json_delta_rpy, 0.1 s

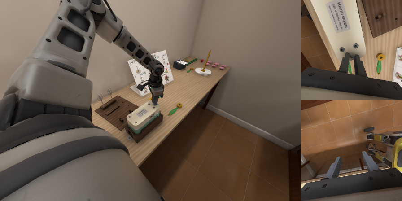R 328 -201 345, 0 0 -100, -100 0 0, 60. L 421 349 150, 0 0 -100, 47 88 0, 16. Base. Head 45 42. Camera 99 59 552, 52 53 -67, 71 -71 0

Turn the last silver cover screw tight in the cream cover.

{"left": {"position": {"x": 0.2, "y": 0.6, "z": 0.0}, "rotation": {"roll": 0.0, "pitch": 0.0, "yaw": 11.9}}}
